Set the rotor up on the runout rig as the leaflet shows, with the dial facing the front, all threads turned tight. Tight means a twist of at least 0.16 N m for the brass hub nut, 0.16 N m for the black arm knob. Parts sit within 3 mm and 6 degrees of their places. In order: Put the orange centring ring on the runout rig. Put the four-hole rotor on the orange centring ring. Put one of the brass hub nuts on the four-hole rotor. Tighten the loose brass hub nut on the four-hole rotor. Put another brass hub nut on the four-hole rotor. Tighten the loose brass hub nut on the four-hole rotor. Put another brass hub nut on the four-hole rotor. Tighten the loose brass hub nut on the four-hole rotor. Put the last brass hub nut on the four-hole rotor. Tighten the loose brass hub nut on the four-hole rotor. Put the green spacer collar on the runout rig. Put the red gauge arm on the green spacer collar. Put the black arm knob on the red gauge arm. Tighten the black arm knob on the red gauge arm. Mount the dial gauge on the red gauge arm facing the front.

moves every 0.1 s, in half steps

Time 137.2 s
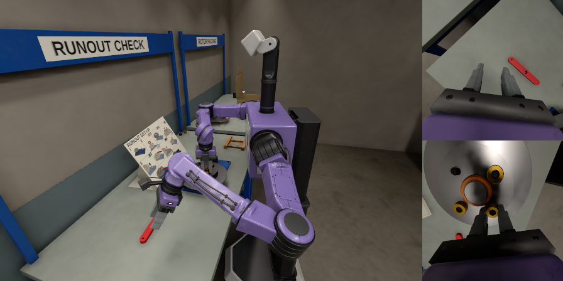C526 R488647467499600501599501488025e490594550 L448631372452587486472500596040e542605336

hold
hold
hold
R500500500500490500510
R500500500500476500508
R500498500500438500500
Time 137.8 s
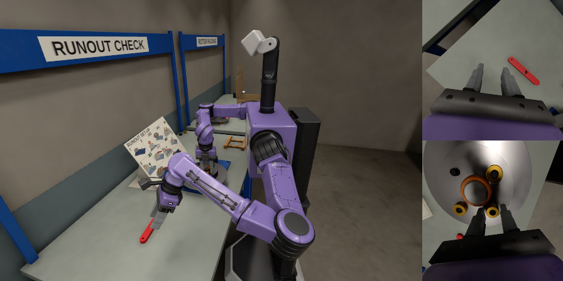C526 R488647467499600500600501491033e490594550 L448631372452587486472500596040e542605336

R500498500500402500500
R501498498500378500500
R501500498500372500500
R500500500498370499500
R502500501498370499500
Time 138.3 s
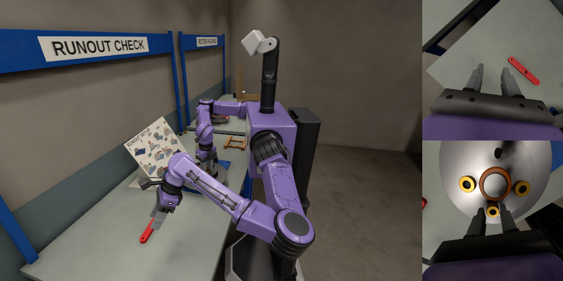C526 R488647466499600500569500572033e490587550 L448631372452587486472500596040e542605336

R502498501498370499500
R502498501499370502500
R500498500499370502500
R500500500499370502500
R500500500500370500500
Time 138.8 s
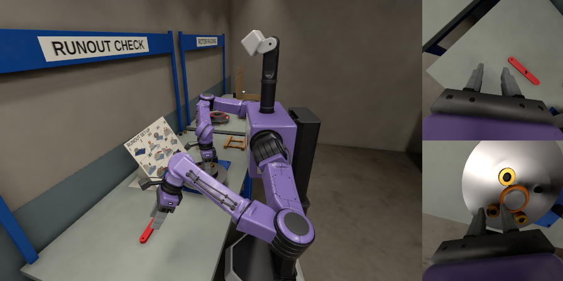C526 R488647466500600499472500596033e490580550 L448631372452587486472500596040e542605336

R500500500500370500500e503482497
R500498500500370500500
R499500502500370500500
R500500500498370499500
R500500500498368499500
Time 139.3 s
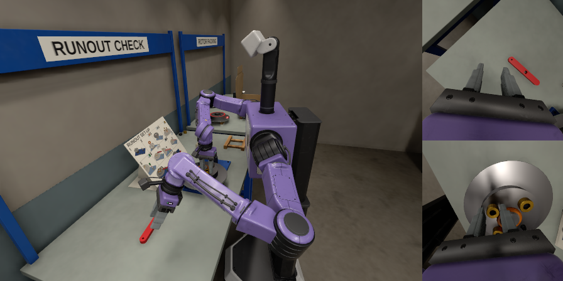C526 R488647467500600500403500525033e491575548 L448631372452587486472500596040e542605336

R500498500497368500500
R502498501499370502500
R500498500499370502500
R502500501500370500500
R500500500500370500500
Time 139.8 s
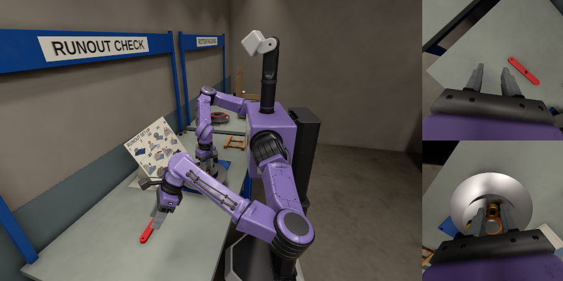C526 R488647467500600500430500429033e492571547 L448631372452587486472500596040e542605336

R500500500500370500500
R499500502500370500500
R499500502500370500500
R500500500500370500500
R500500500500376500500
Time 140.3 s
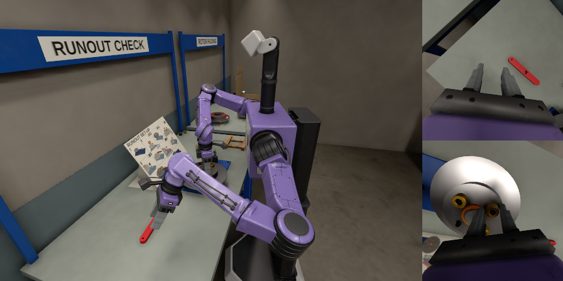C526 R488647467500600500526500403033e493567546 L448631372452587486472500596040e542605336

R500500500500416500500
R502500501500460500500
hold
R500500500500498500500
hold
hold
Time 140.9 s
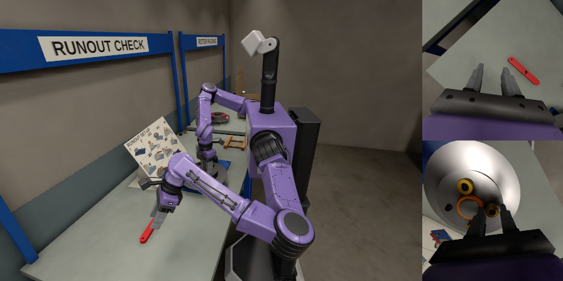C526 R488647467500600501560500420033e493566546 L448631372452587486472500596040e542605336

R500498500500510500484
R502498501500524500500
R502500501500560500500
R501500498500596500500
R501500498500622500500
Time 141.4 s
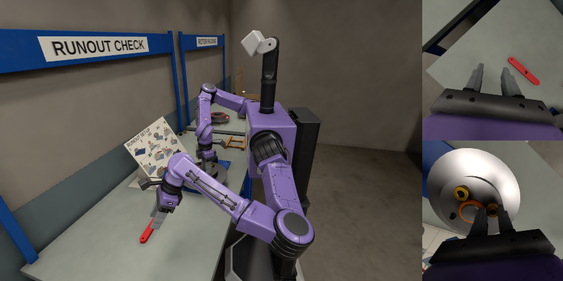C526 R488647467500600501531501405025e493567546 L447631372452587486472500596040e542605336

R501500498500630500500
R501500498500630500500
R501500498500630500500
R501500498500630500500
R501500498500632500500e493524508
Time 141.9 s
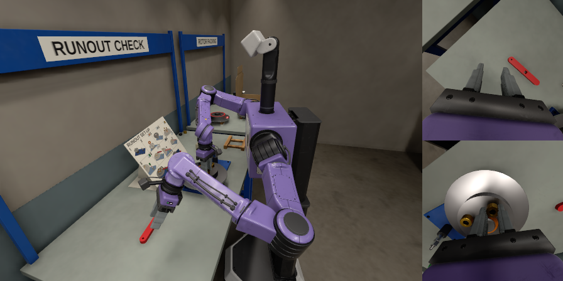C526 R488647467500600500434500425025e492570547 L447631372452587486472500596040e542605336

R503500497500632500500
R503500497498632499500
R501500496498630499500
R501500496498630499500
R500500497500630500500
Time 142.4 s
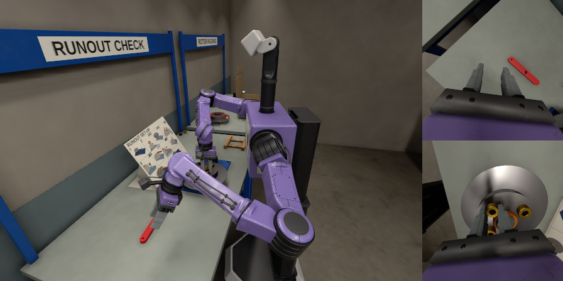C526 R488647467500600500402500520025e491575549 L448631372452587486472500596040e542605336

R500500497500632500500
R500500497500632500500
R500498497500630500500
R500498497500630500500
R500498497500630500500
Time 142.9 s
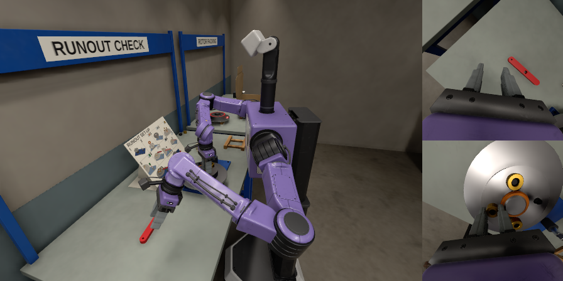C526 R489647467500600500467500595025e490580550 L448631372452587486472500596040e542605336

R500498497500632500500
R498498499500632500500
R498498499500632500500
R498498499500630500500
R498498499500630500500
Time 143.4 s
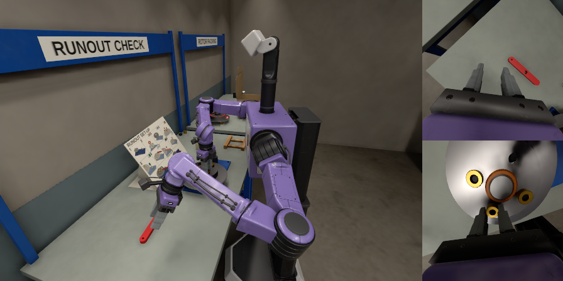C526 R488647467499600500566500576025e490586550 L448631372452587486472500596040e542605336

R498498499500630500500e497542500
R500498500500630500500
R500498500498624499500
R500498500498584499500
R500498500498540499500
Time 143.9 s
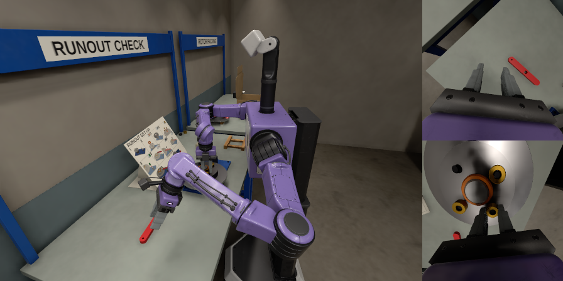C526 R488647467499600500600501490025e490595550 L447631372452587486472500596040e542605336

hold
R500498500500502500500
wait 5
R500496500
hold
hold
R500496500500492500510
